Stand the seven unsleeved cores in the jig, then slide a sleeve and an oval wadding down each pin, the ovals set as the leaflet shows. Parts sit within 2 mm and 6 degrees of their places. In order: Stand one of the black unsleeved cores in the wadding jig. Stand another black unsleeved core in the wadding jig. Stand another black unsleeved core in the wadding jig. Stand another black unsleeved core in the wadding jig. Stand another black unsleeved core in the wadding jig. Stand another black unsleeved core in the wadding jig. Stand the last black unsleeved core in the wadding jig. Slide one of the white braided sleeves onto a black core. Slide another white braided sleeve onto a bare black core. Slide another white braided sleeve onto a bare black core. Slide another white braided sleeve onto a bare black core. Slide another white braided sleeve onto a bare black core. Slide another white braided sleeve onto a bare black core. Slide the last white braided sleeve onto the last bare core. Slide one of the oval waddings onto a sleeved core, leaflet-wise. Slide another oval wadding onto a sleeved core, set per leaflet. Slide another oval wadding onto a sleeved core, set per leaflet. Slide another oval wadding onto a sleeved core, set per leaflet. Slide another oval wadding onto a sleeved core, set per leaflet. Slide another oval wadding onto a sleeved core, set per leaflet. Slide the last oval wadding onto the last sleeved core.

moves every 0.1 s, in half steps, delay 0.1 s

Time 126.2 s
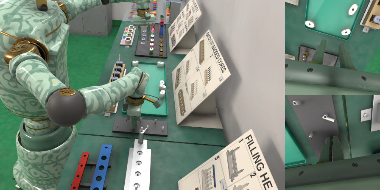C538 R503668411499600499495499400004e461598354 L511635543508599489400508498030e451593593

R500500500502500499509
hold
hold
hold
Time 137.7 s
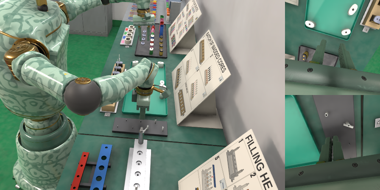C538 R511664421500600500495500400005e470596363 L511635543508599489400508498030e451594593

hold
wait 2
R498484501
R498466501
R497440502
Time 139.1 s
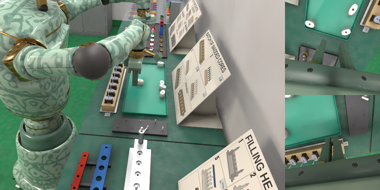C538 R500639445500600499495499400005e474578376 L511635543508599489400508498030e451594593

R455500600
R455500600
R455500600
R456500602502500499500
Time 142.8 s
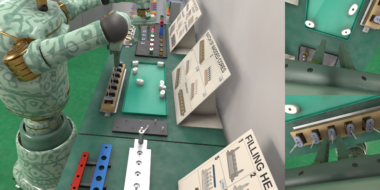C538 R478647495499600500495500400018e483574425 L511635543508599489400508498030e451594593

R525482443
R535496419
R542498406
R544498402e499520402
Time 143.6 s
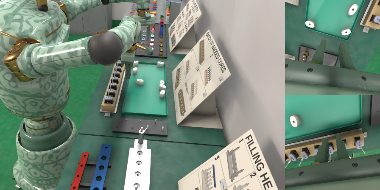C538 R495643459500600500495500400018e481576392 L511635543508599489400508498030e451594593

R545500400
R546500401
R546500401500500500500
R546500401
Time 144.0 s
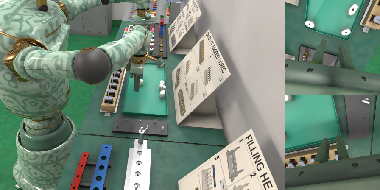C538 R505643438500600500495500400018e474580375 L511635543508599489400508498030e451594593

R546502401
R544514407
R539532417
R526558440
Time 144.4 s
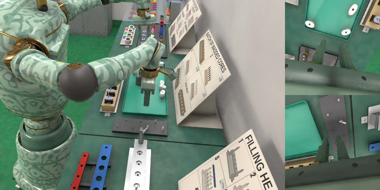C538 R515645417500600501495501400018e468585363 L511635543508599489400508498030e451594593

R515574464
R507562484
R501540497
R498518501
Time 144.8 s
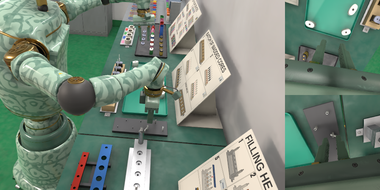C538 R518658410499600500495500400018e467593360 L511635543508599489400508498030e451594593

hold
hold
hold
R498506501
R498516501
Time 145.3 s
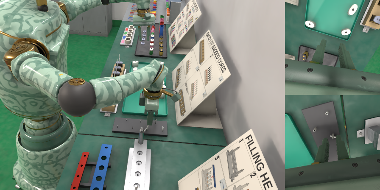C538 R518660410500600500495500400018e467595360 L511635543508599489400508498030e451594593

R497526499
R499530498
R499526498
R498518501
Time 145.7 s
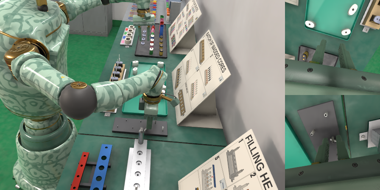C538 R518666410500600500495500400018e467597360 L511635543508599489400508498030e451594593

R498510501
hold
hold
R500498500500500500489
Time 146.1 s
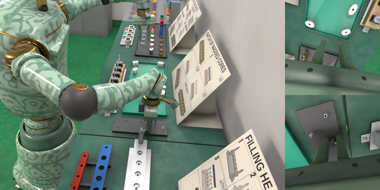C538 R518668410500600500495500400018e468598360 L511635543508599489400508498030e451594593

hold
hold
R497498499500500500497
hold
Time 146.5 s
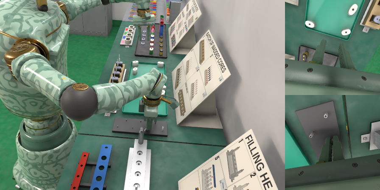C538 R518668410500600500495500400005e468598360 L511635543508599489400508498030e451594593

hold
R498500501500500500509
hold
hold
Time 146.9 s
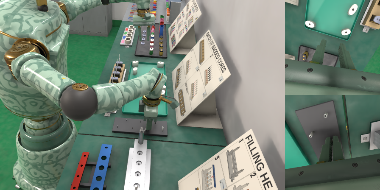C538 R518668410500600500495500400005e468598360 L511635543508599489400508498030e451594593

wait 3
R500490500
R500482500
R500478500
R497480499500500500508
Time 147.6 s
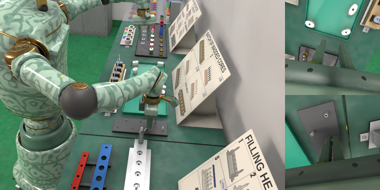C538 R518666411500600500495500400005e468598360 L511635543508599489400508498030e451594593

hold
hold
R500498500
hold
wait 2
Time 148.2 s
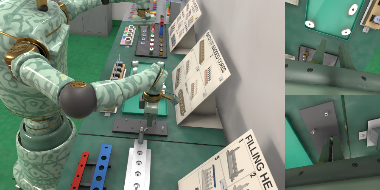C538 R518664410500600500495500400005e467596360 L511635543508599489400508498030e451594593

R500486500
R498466501
R497438504
R494416510
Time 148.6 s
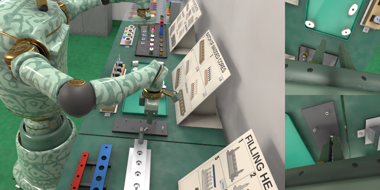C538 R518659411500600500495500400005e467595360 L511635543508599489400508498030e451594593

R482412530
R471422550
R458446573
R450472587
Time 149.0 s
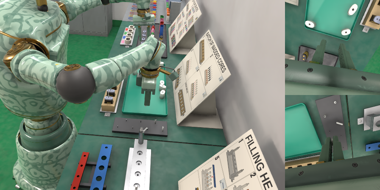C538 R513641419500600500495500400005e467586362 L511635543508599489400508498030e451594593

R447490594
R446498596
R444500597
R444500597
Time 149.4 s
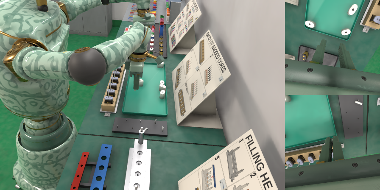C538 R502639439500600499495499400005e472579372 L511635543508599489400508498030e451594593

R446500596
R447500598
R445500599
R446500596
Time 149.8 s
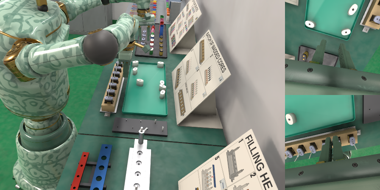C538 R490639460500600499495499400005e478573388 L511635543508599489400508498030e451594593

R448500593502500499500
R453500585
R464500563
R477498540
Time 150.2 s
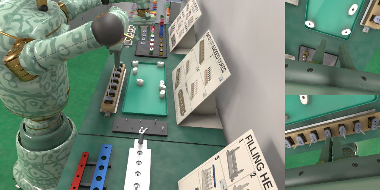C538 R479639479500600499495499400005e481569407 L511635543508599489400508498030e451594593

R490498519
R497500506
hold
hold
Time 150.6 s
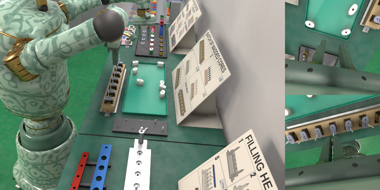C538 R477639483500600500495500400005e481568412 L511635543508599489400508498030e451594593

R501508497
R500516496
R500520496
R499522498
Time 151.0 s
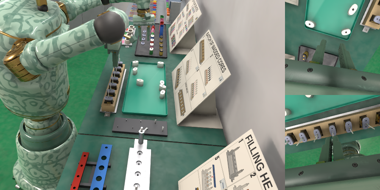C538 R477641482500600500495500400005e481569412 L511635543508599489400508498030e451594593

R497528499
R499532498
R499538498
R497540499
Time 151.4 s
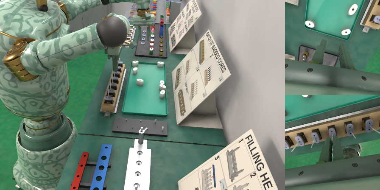C538 R477648482500600500495500400005e483572412 L511635543508599489400508498030e451594593

R497534499
R497524499
R500510500
hold
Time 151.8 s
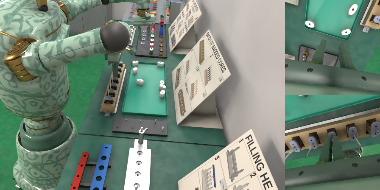C538 R477655482500600500495500400005e485577413 L511635543508599489400508498030e451594593

R499500498
hold
R499500498500498500513
hold
R498498501
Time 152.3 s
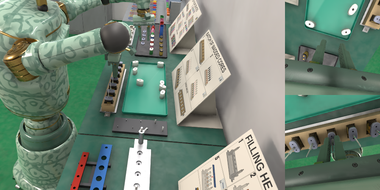C538 R477655482500600500496500400018e485577413 L511635543508599489400508498030e451594593

R498496501
R500492500
R500484500
R500472500
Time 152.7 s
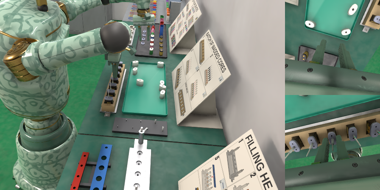C538 R477654482500600500496500400018e485577413 L511635543508599489400508498030e451594593

R501454497
R505444493
R518458474e492488470
R534480454498502501500
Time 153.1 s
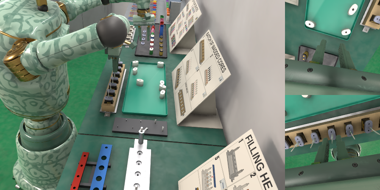C538 R478645481500600500496500400018e482571411 L511635543508599489400508498030e451594593

R550494433
R561498420
R564500417
R564500417
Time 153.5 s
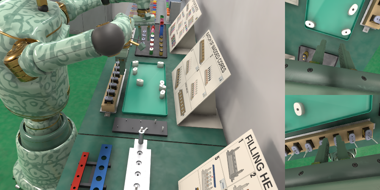C538 R488643468499600500495500400018e481573397 L511635543508599489400508498030e451594593

R563500415
R564500417
R565500416
R565500416
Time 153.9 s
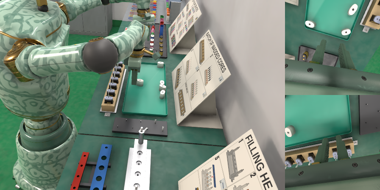C538 R502643450499600500495500400018e478578382 L511635543508599489400508498030e451594593

R564500417
R562502418
R559514421
R554532432
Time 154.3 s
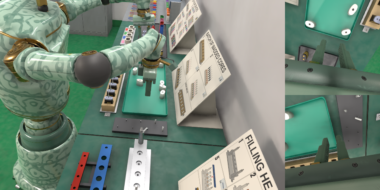C538 R517643431499600500495500400018e474583373 L511635543508599489400508498030e451594593

R537556452
R519570473
R508560489
R502538499
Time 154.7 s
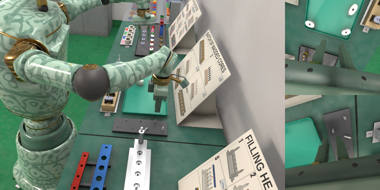C538 R525654420499600499495499400018e474591370 L511635543508599489400508498030e451594593

R499516503
R498504501
hold
hold
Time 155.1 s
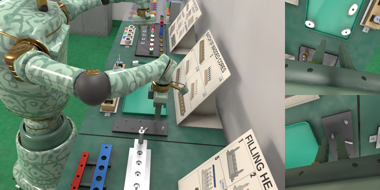C538 R526660420500600499495499400018e475594370 L511635543508599489400508498030e451594593

R500508500
R500518500
R500528500
R500536500
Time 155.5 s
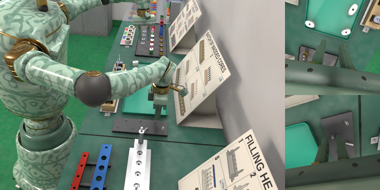C538 R526662420500600499495499400018e475595370 L511635543508599489400508498030e451594593

R498532501
R498522501
R500510500
hold
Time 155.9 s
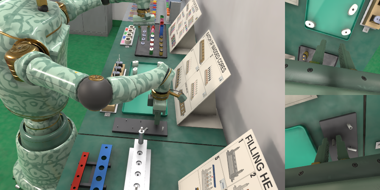C538 R526669420500600499495499400018e476598370 L511635543508599489400508498030e451594593

hold
R497498499500500500489
hold
hold
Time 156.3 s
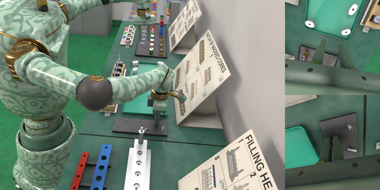C538 R526669420500600499495499400005e476598370 L511635543508599489400508498030e451594593

R500498500500500500497
hold
hold
R498500501502500499508
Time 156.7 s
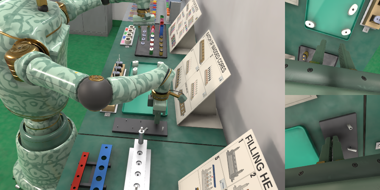C538 R526669420500600499495499400004e476598370 L511635543508599489400508498030e451594593

hold
R499498498500500500500
hold
hold
R498500501
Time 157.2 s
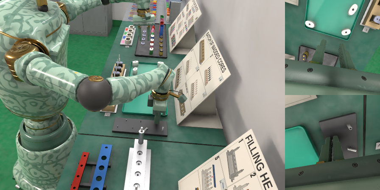C538 R526669420500600500495500400005e476599370 L511635543508599489400508498030e451594593

hold
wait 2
R500490500
R500482500
R497478499
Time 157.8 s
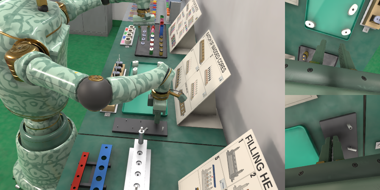C538 R526668420500600500495500400005e476598370 L511635543508599489400508498030e451594593

R497480499
R500488500
hold
hold
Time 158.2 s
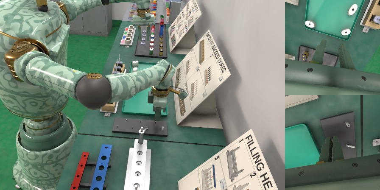C538 R526664420500600500495500400005e475596370 L511635543508599489400508498030e451594593

hold
R498484501
R498466501
R497438502
R492416507
